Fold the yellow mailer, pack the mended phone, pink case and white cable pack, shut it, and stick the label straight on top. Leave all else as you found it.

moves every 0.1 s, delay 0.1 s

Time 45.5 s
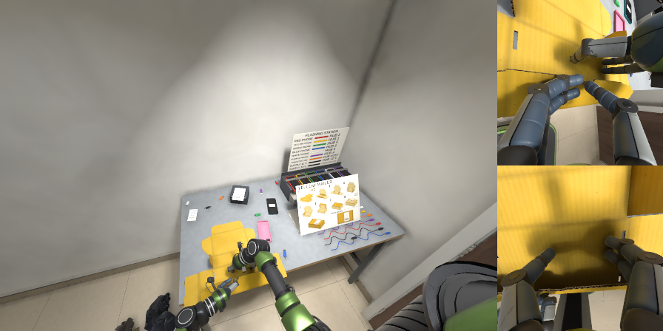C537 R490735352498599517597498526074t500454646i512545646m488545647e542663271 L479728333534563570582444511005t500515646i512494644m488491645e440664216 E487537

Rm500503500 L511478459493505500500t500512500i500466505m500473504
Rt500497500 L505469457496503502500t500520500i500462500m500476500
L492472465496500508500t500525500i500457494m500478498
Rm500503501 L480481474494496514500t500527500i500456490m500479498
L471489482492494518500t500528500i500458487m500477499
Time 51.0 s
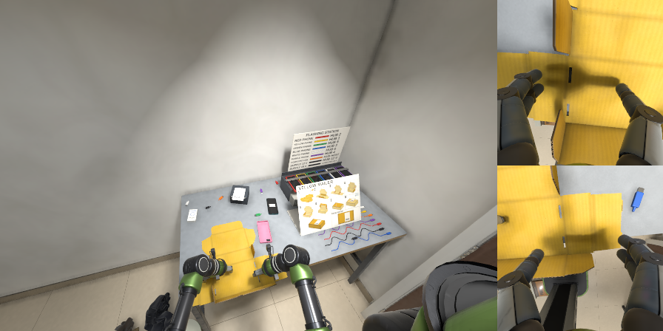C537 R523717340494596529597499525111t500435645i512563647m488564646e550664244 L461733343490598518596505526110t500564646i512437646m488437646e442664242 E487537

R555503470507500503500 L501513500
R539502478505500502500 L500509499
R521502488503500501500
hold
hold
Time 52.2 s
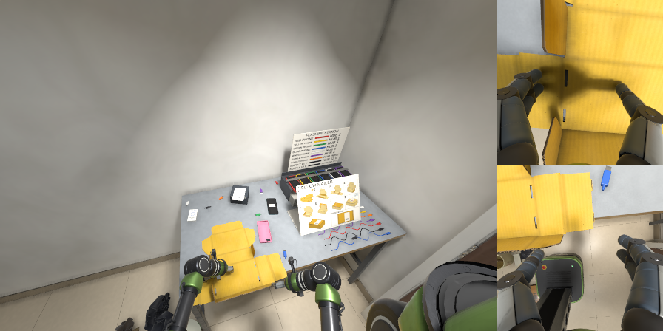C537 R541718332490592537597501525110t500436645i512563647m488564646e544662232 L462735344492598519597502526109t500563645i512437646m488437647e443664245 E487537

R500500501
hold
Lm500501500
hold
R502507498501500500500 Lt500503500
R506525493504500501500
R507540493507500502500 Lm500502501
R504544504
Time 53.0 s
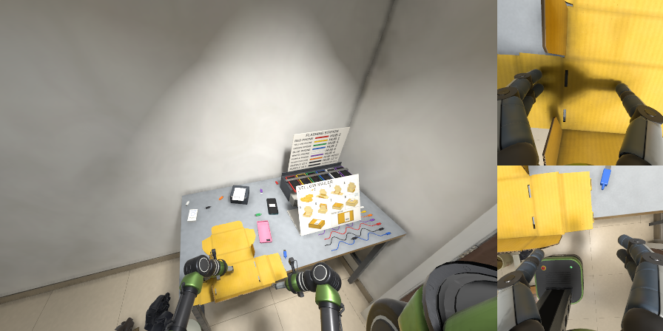C537 R542721332490592538597500525110t500436645i512563647m488564646e543662232 L462735344493598520597502526109t500564646i512437646m488437646e443664245 E487537

R499534518504500501500
R493514530502499501500
R487497534500499503500
R480488533499498504500
R472488527498498505500
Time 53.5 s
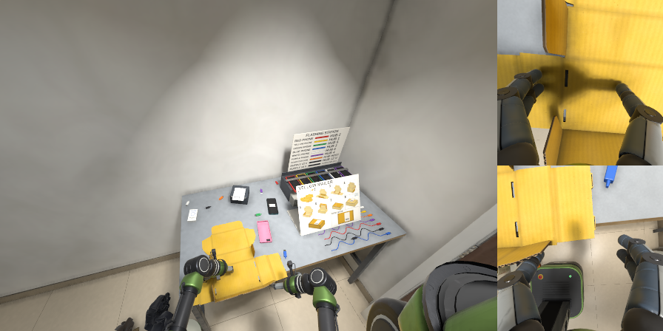C537 R541732339487589543597502526110t500436645i512563647m488564646e545663238 L462735344492598520597502526110t500564646i512437646m488437647e443664245 E487537

R465490517497498504500
R461494505496498502500 Lt500503499
R461499492495499500500
R465503481496500498500
R472508471497501497500
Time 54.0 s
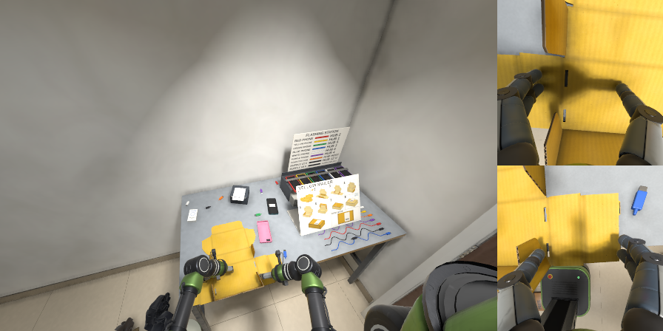C537 R525729344483591537596506528109t500437646i512563647m488564646e549664242 L462735344492598519597503526110t500564645i512437646m488437647e443664245 E487537

R481510469499502497500
R490507478500501498500
R500500495t500498500 Lt500502500
R513489518501499503500
R527482531501498505500
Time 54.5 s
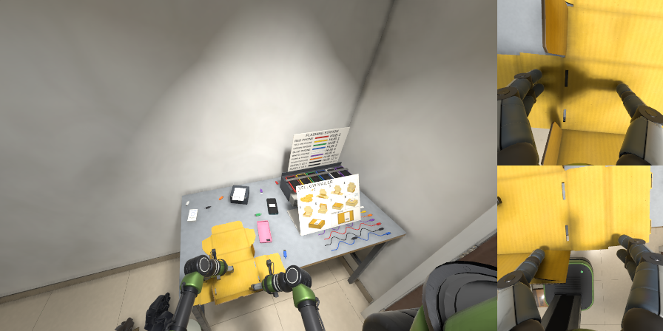C537 R519731335487592536596503527110t500436646i512563647m488564646e551663236 L462735345492598519597503526110t500565645i512437646m488437647e443664245 E487537

R543480530503498505500
R550484518506499504500t500501500i500499500m500499500 L500507499500500502500
R548490503512501502500t500506501i500496501m500495501 L500507498504500503500
R542495493517503501500t500502500i500499500m500498500 L500508497508500505500t500501500
R537498487520504500500t500507501i500495501m500494501 L500508496511501506500
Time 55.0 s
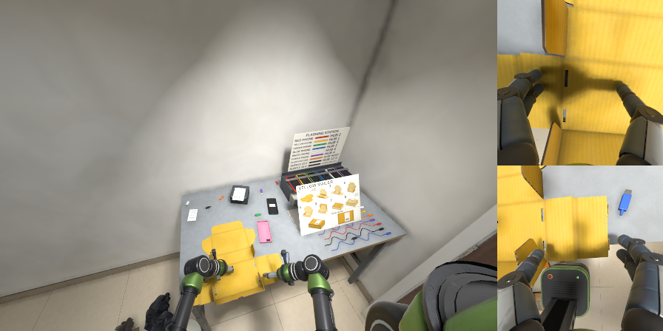C537 R535725344480588542595508529109t500436646i512562647m488563647e547664242 L462735344492598520597503526110t500565645i512437646m488437647e443664244 E487537

R534502485521503500500t500499500i500501500m500501500 L500508496511501506500
R533508486521502500500 L499508497511501506500
R531516488521501501500t500497499i500502499 L499508497511501506500
R530525490521500501500 L500509497511501506500
R527532492521498501500 L499509498510501506500
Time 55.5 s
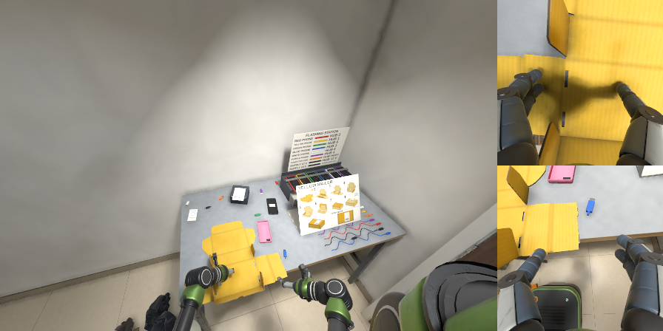C537 R551727339480569570596500527106t500438646i512561647m488561647e536662235 L462735344486591538596504526111t500565645i512437646m488437647e442665234 E487537

R525539497520496499500
R520537501518496498500
R512525503 L499508500t500499500
R505511502505499498500
Lt500499501m500503501
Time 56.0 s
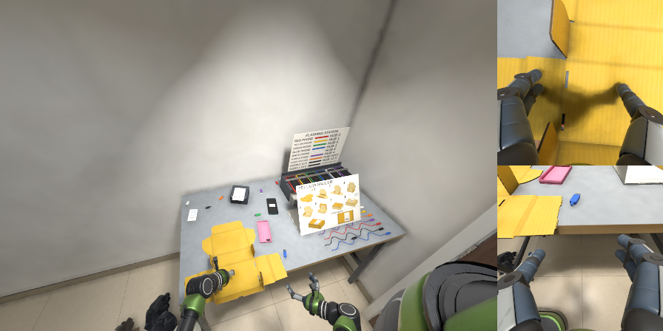C537 R560740338477550584595493530107t500437645i512561647m488561647e539664244 L462735344484587546596505526111t500565645i512437646m488436647e441665231 E487537

hold
hold
Lt500499501m500504500
R500501501
R498501505
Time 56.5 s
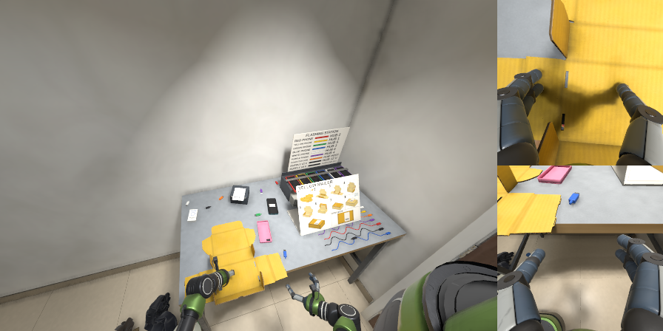C537 R560740338478549584595491530107t500437645i512561647m488561647e539664245 L462735344484587546597505526111t500565645i512437646m488436647e442665231 E487537

R495503515502500501500 Lt500498501m500504501
R492502525504500501500
R489500530505500502500
R488494528
R487484518501499501500
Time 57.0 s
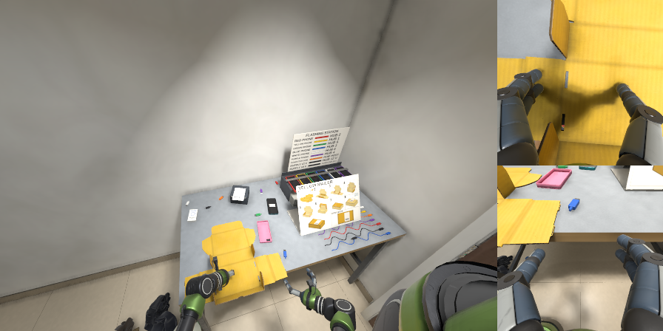C537 R558741345477546586595491530107t500437645i512561646m488561647e543664247 L462735344484587546597504525111t500565646i512437646m488436646e442665231 E487537

R486474509498498501500 Lt500497501m500505502
R483469503495496502500
R481469504493493502500
R479472505491491503500
R476474506490490502500
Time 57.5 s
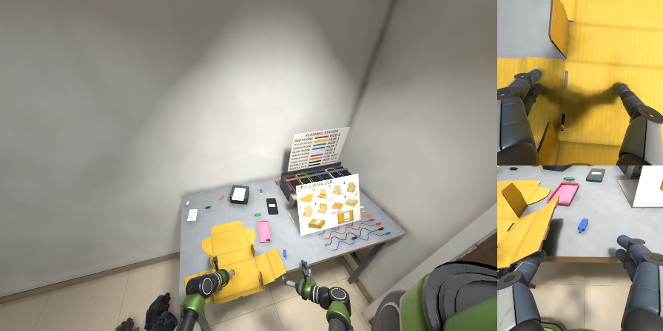C537 R551731349473549583594494534107t500438645i512561646m488561647e542664244 L462735344484587546597504525110t500565646i512437646m488436647e441665232 E487537

R474476505490491502500t500499500 Lt500497500
R471479503490494502500 Lm500506501
R469483500490497502500
R466486496490500501500 Lt500497501
R465490493490504500500
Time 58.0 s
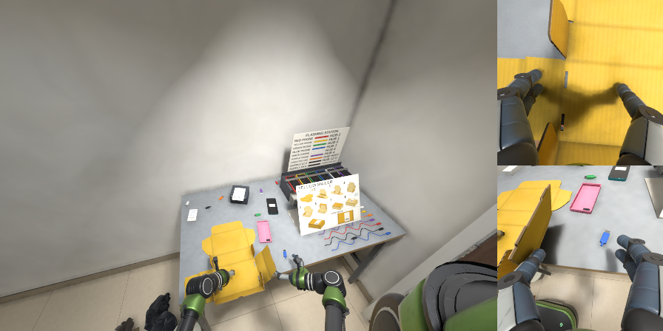C537 R540721350463559572590503544107t500437645i512561646m488561647e544664243 L462735344484588546597505526110t500564645i512437646m488436646e441665231 E487537

R469494492492505499500t500499500
R480497495495504500500
R492493498496503499500t500506500i500493500m500494500
R503479501492505496500t500511500i500488500m500489500 Lt500496502m500506502
R505466502487506492500t500511500i500488500m500489500
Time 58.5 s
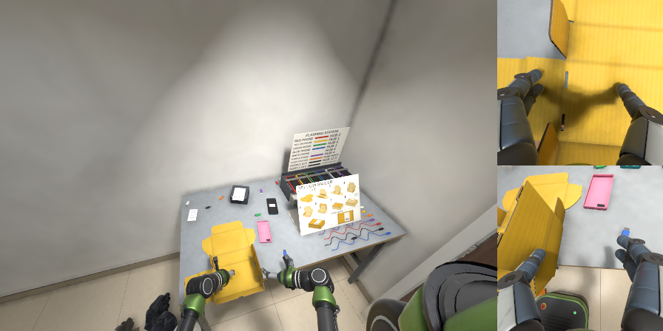C537 R529717348467568566592507539101t500441646i512558646m488559647e545663236 L462735344484587546597505526111t500565645i512437646m488437646e442665231 E487537

R497458505483505489500t500511500i500488500m500489500 Lm500507502
R485460511481504488500t500511500i500488500m500489500
R472470520480503490500t500511500i500488500m500489500 Lm500507501
R463481528478504492500t500511500i500488500m500489500
R457490534478504494500t500512500i500488500m500488500
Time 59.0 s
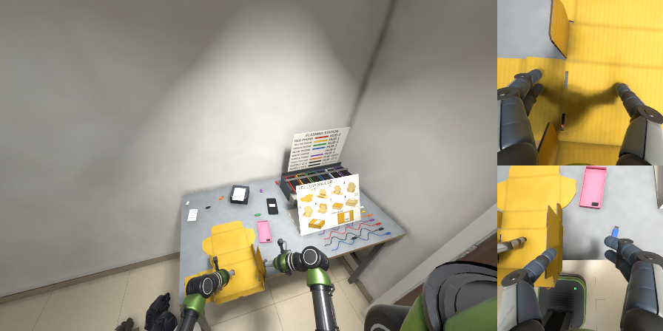C537 R527703351482584551595502532068t500457646i512542646m488544647e548664243 L462735344484587546597505525111t500565646i512437646m488437647e441665232 E487537

R456497537477504495500t500512500i500488500m500488500 Lt500496501
R461504537478504495500t500511500i500490500m500488500
R468510535478503495500t500507498i500495499m500495499 Lt500495501
R476515532478501494500t500502500i500499500m500498500
R482519529478500493500t500506499i500496500m500495499
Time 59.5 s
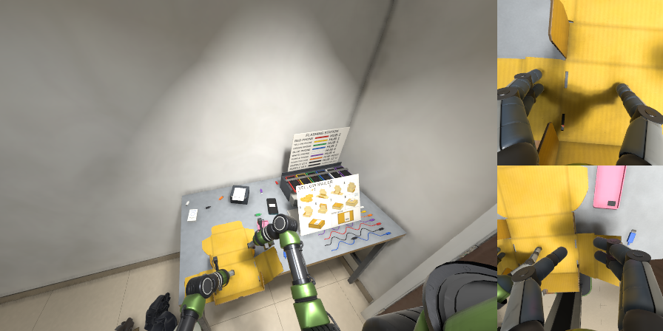C537 R510703365492597521597503525037t500473646i512527646m488528647e546663274 L462735344484588546597505525110t500565645i512437646m488437647e442665231 E487537

R486521528478499492500t500514496i500490498m500488497
R488526525480500493500t500501500i500499500m500499500
R491535519485500495500t500496501m500501501
R494538512491500497500 Lt500495502
R498527505
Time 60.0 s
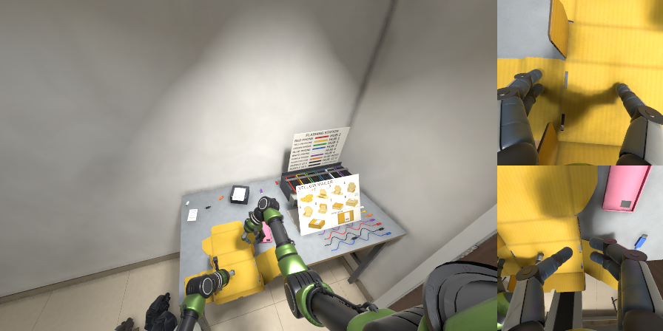C537 R504713375502599490597501525028t500478644i512523646m488523646e538652301 L462735343484588545597505525110t500564645i512437646m488437646e442665231 E487537

Lm500507502
R500503500
hold
hold
Lm500507501
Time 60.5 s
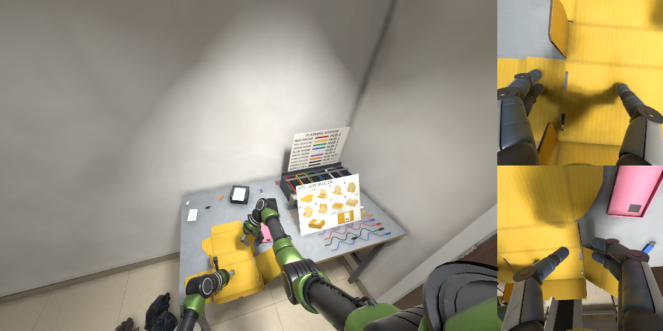C537 R503720377503599487597500525033t500474645i512525646m488525647e537649306 L462735344484588546597504525110t500564646i512437646m488437647e442665231 E487537

hold
R500503500
R500510499 Lt500495501
R500516499
R500520500
R500518500
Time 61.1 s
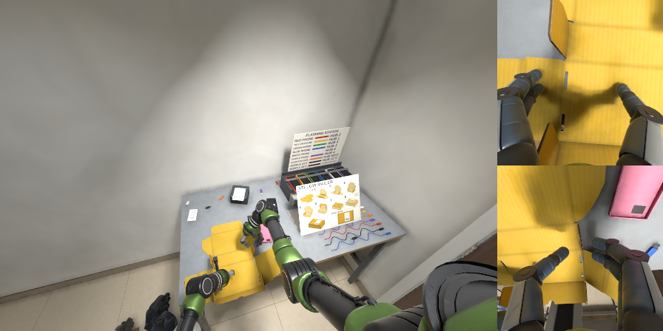C537 R503725377503599487597500525033t500474645i512525646m488525647e537648307 L462735344484588546597504525110t500564645i512437646m488437646e442665231 E487537

R500512500
hold
hold
Rt500505500i500496500m500494500
Lt500494502
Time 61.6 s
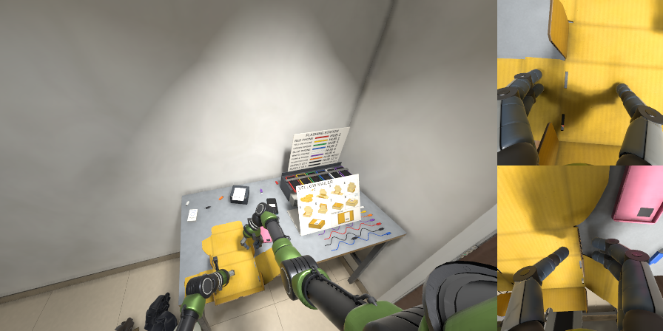C537 R503728377503599487597500525032t500475645i512525646m488524647e537647308 L462735343484588546597504525110t500564645i512437646m488437646e442665231 E487537

Rt500505500i500496500
Rt500505500i500496500m500494499 Lm500508502
Rt500505500i500496500m500494500
Rt500505500i500496500
Rt500505500i500496500m500495500
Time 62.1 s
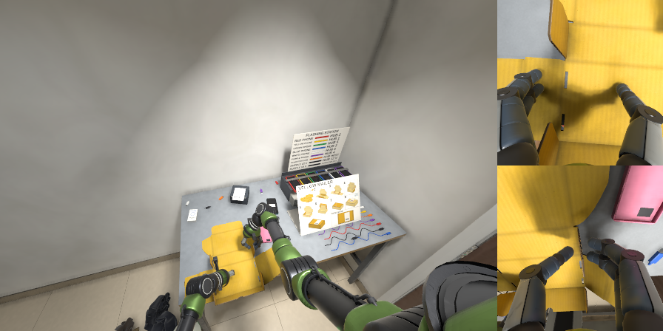C537 R503728377503599487597500525018t500482645i512519646m488516647e537647308 L462735343484588546597504525110t500564646i512437646m488437647e442665231 E487537

Rt500505500i500496500m500495500
Rt500505500i500496500m500495500 Lt500494501
Rt500505500i500496500m500495500
Rt500505500i500496500m500495500
Rt500505500i500496500m500494500
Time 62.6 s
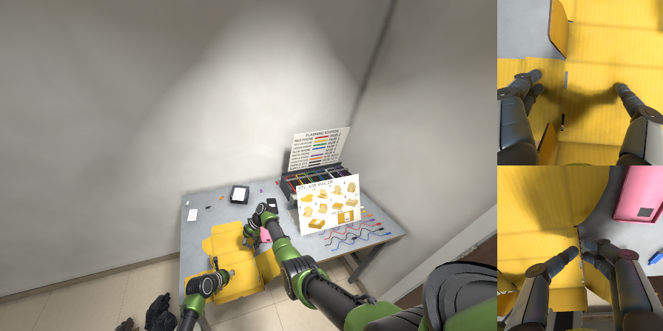C537 R503728377503599487597500525004t500490645i512513646m488509647e537647308 L462735343484588546597505525110t500564645i512437646m488437647e442665231 E487537

Rt500502500i500496500m500499499
Rt500500499i500496500
Rt500499499i500496500
Ri500496500 Lt500494502
Ri500498500
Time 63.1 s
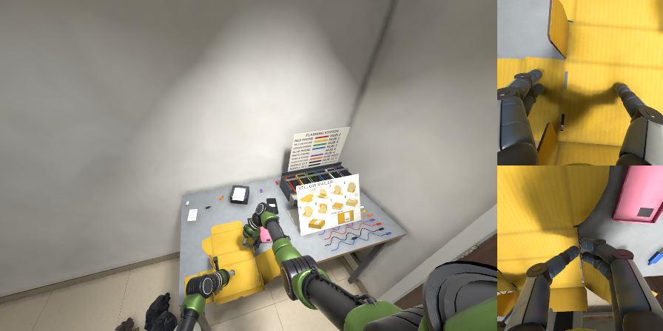C537 R503728377503599487597500525001t500490645i512508647m488509646e537647308 L462735343484588546597505525110t500564645i512437646m488437647e442665231 E487537

Rt500506498i500498499m500496499
Rt500512495i500494497m500492497
Rt500517492i500490495m500488495
Rt500515493i500489495
hold
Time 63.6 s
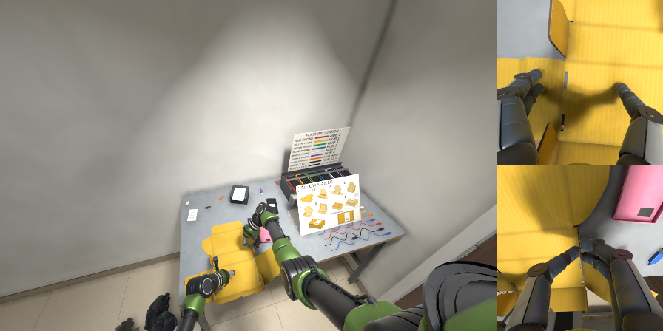C537 R503728377503599487597500525000t500493644i512507646m488508646e537647308 L462735343484588546597504525110t500564646i512437646m488437647e442665231 E487537

Ri500489495m500488495
hold
Lt500494502
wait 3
R501496495507500502500
R503493489514500504500
R505491483520500505500
R505491480521500505500
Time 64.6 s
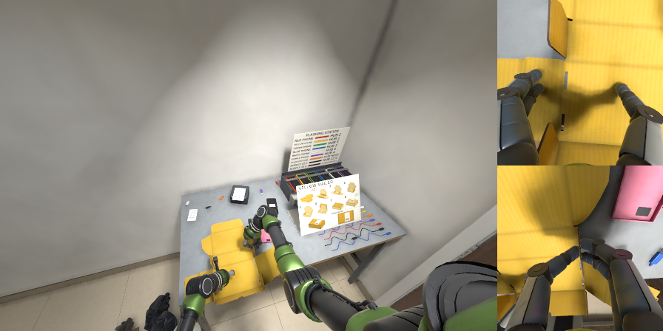C537 R504726375500600497597501525000t500493645i512507646m488508646e538651301 L462735343484588545597504525110t500564646i512437646m488437647e442665230 E487537

R505493479521500506500
R505495478521500506500
R506497477521500506500
R506500476521500506500
R506503476521500506500
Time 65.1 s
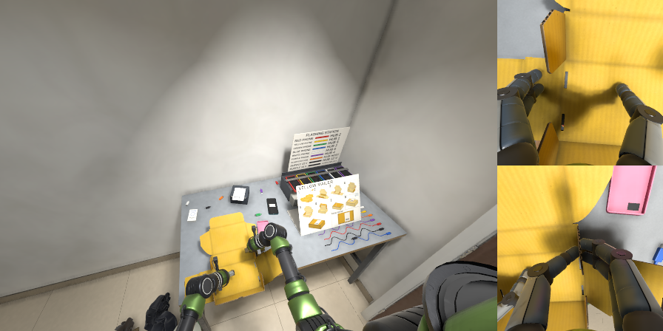C537 R505724368492595529597501525000t500493645i512507646m488508647e545662275 L462735343484588546597504525110t500564646i512437646m488437647e442665231 E487537

R506505477521500505500t500513493m500487493
R505508477521500505500
R505510478521500506500
R505513478521500506500
R506515480521500506500
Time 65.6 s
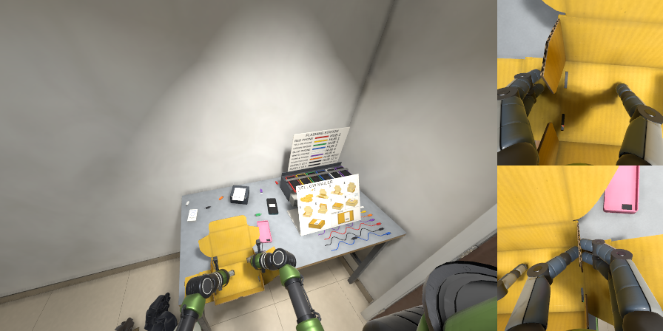C537 R507725361484580558597501525000t500492644i512507646m488507646e550665252 L462735344484588546597505525110t500564646i512437646m488437647e442665231 E487537

R505518481521500506500
R505519483519500505500
R504516488513500503500
hold
R501507497502500500500 Lt500493501
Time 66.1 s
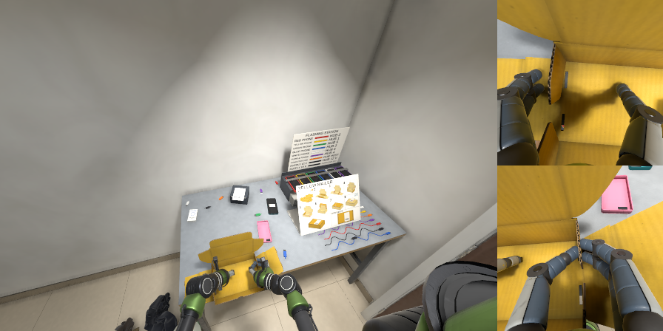C537 R509729355479560577597501526000t500492644i512507645m488507646e552663239 L462735344484587546597505525110t500564646i512437646m488437647e441665232 E487537

Lm500507501
R500505498499500500500
hold
L497497496498499501500t500502502i500492500m500498502
L494478491495499501500t500510500i500484497m500490500
L491460482493499499500t500524492i500477491m500474491
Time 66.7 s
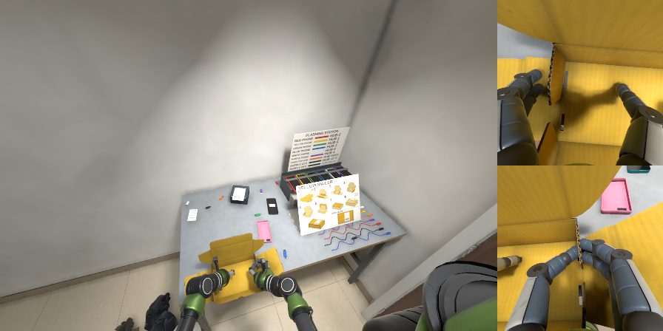C537 R509729355479558579597500526000t500492644i512507645m488507646e552663237 L462734343484588545597505525113t500565646i512433647m488437648e441665230 E487537

L487449472493499498500t500532484i500474486m500468484
L486457468494502495500t500526485i500478487m500473485
L487471473495507490500m500484490
L490483481496512486500
L492489486497514483500
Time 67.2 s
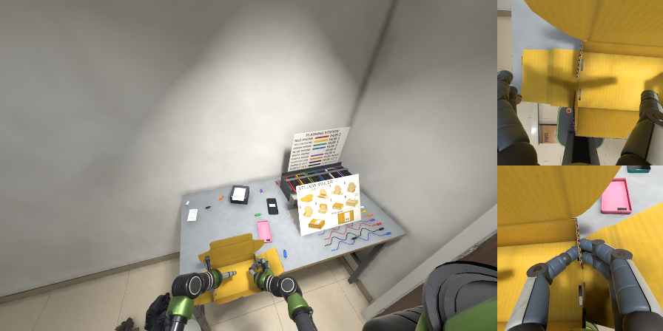C537 R509729355479558579597500526000t500492644i512507645m488507646e552663237 L458719333490592538597502522126t500598631i512403633m488403633e441665222 E487537

L493492487497515483500t500500499
Rt500512495i500491496m500486493 L493492488497514482500t500500499
L493493488497514482500
L492494489497514482500
L492497489497515482500
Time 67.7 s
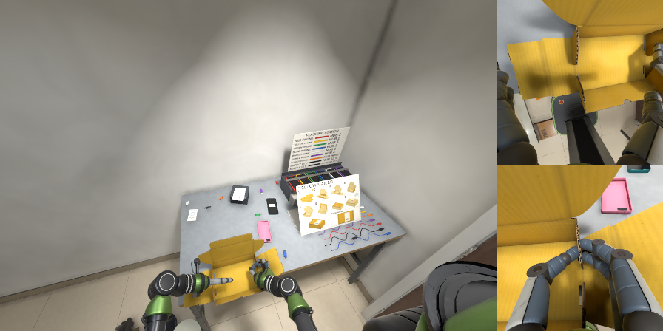C537 R509729354479558578597500526000t500492644i512507645m488507646e552663237 L455715327521592532597477502126t500599630i512401631m488401631e443665224 E487537

L491498490497515483500
L492500491501514486500
L492501491508512493500
L492503491514511499500
L492505491518509503500
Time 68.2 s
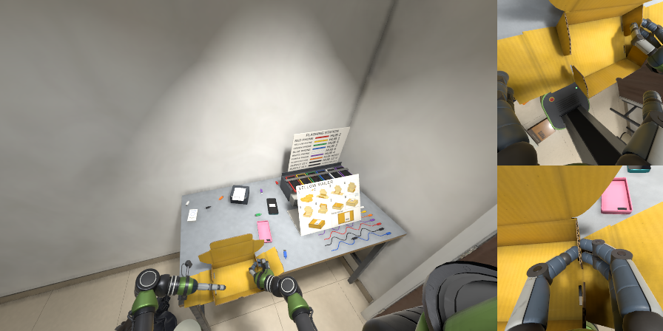C537 R509729354479558578597500526000t500492644i512507645m488507646e553663237 L452714323547584525588456482126t500599630i512401631m488401631e441665232 E487537

L492507492520508505500
L492509493521508506500
L491510494521508506500
L491511495521508507500
L490511495521508507500
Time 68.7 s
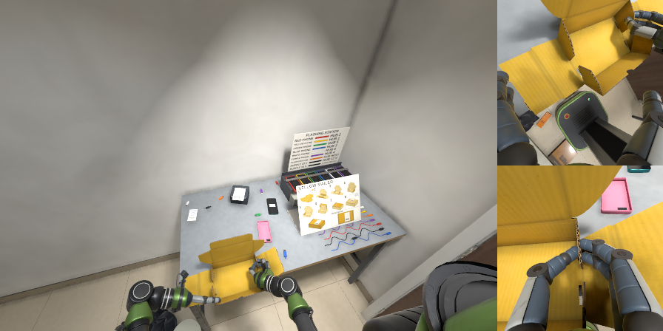C537 R509729354479558578597500526000t500492644i512507645m488507646e552663237 L448717320547577543586470460126t500599630i512401631m488401631e443665227 E487537

L491511495521509507500
L491511496520510507500
L493511497520511507500
L494510499520511507500
L495509499520511507500
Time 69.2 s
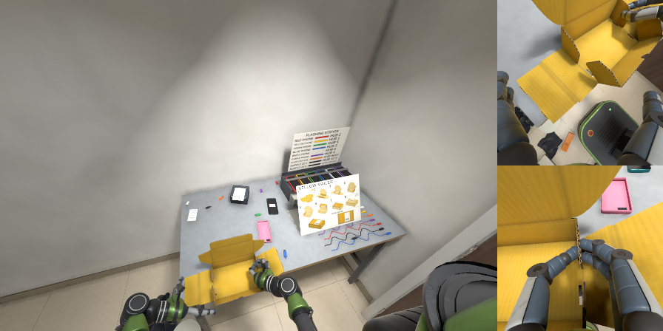C537 R509729354479558578597500526000t500492644i512507645m488507646e552663237 L444722319547564560580496441126t500599630i512401631m488401631e445665224 E487537

L498510502517513506500
Ri500492497m500485492 L501512507513515505500
L507513515508518505500
L513514521505521504500
L516511523502520503500
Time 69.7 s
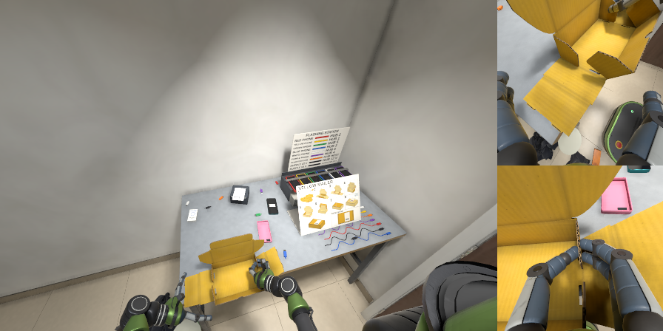C537 R509729355479558578597500526000t500492644i512507645m488507646e552663237 L445727322556555562565516426126t500599630i512401631m488401631e440665232 E487537

L516509520501518502500
L514506517500515501500
L513506515499513501500
L512505514499513500500
L512506514498514499500
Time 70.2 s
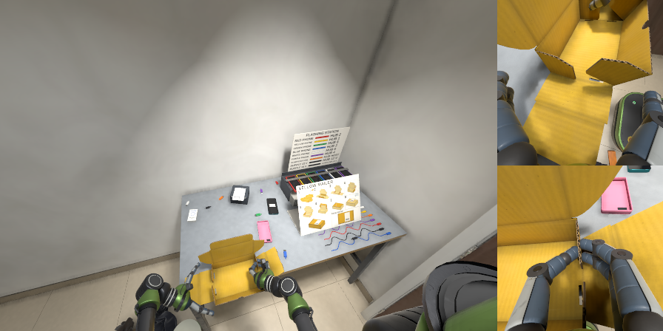C537 R509729354479558578597500526000t500492644i512507645m488507646e552663237 L451731330569556547545518413126t500599630i512401631m488401631e435663247 E487537

L511506514497515498500
L512506514496516497500
L514507513496514497500
L518510511496510497500
L518510508497505498500
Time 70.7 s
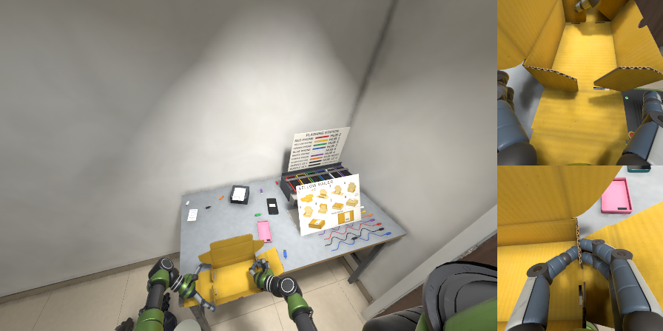C537 R509729354479558578597500526000t500492644i512507645m488507646e553663237 L456733335578555530527514405126t500599630i512401631m488401631e431657264 E487537

hold
hold
L501500499
hold
hold
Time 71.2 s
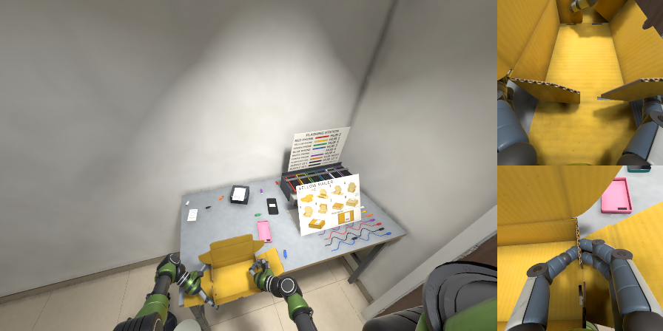C537 R509729354479558578597500526000t500492644i512507645m488507646e552663236 L460736337580554525523511403126t500599630i512401631m488401631e430653273 E487537

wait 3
L501499498
hold
hold
L500499499
hold
Ri500492498m500484491
L500499499500501499500t500495503i500504502m500503501
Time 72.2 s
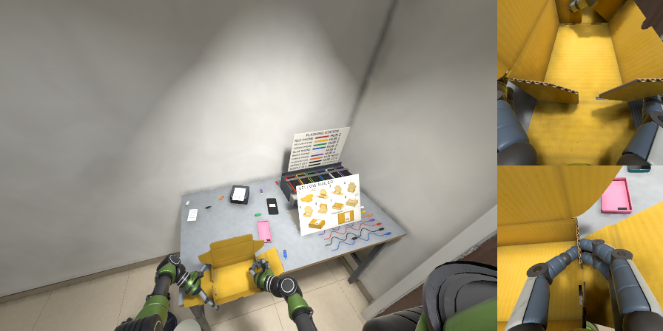C537 R509729354479558578597500526000t500492644i512507645m488507646e553663236 L461736337580554525523511403126t500599630i512401631m488401631e430654272 E487537

L501498498501501497500t500487509i500512507m500511506
L501496497502500495500i500512508m500511507
L501496496503500494500t500494504i500511507m500511507
L501495496503500493500t500504497i500508505m500512508
L501496499i500506504m500506504
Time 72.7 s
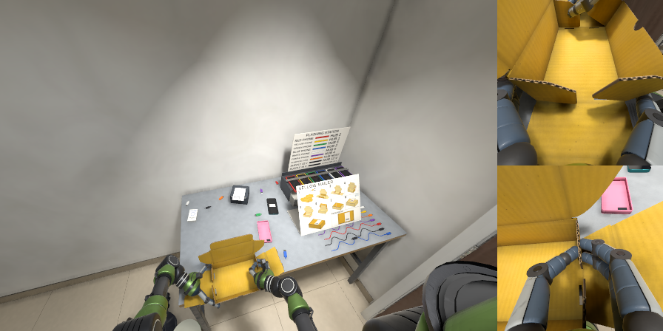C537 R509729354479558578597500526000t500492644i512507646m488507646e553663236 L461735336583550525523511403126t500589637i512413639m488412638e429653273 E487537

L500496500i500499500m500505504
L499496501t500494504i500502501m500502501
L498496501t500482509i500511504m500511504
L498497501t500472513i500520507m500519506
L499498502t500472511i500521507m500520506
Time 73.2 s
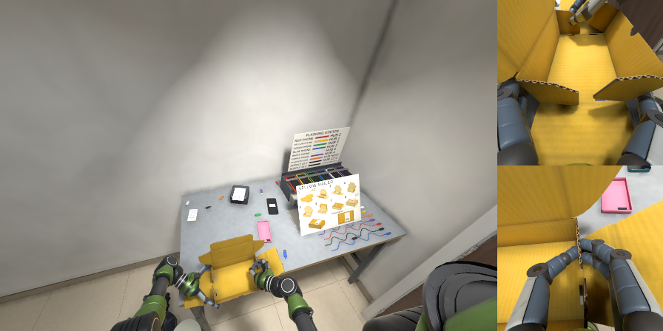C537 R509729354479558578597500526000t500492644i512507646m488507646e553663236 L460733336585546526523512403126t500587637i512421643m488424644e428653273 E487537

Lt500472510i500524508m500522506
Lt500469510i500526505m500525503
Lt500477508i500519504m500518502
Lt500482507i500514503m500514501
Lt500484507i500509503m500510502
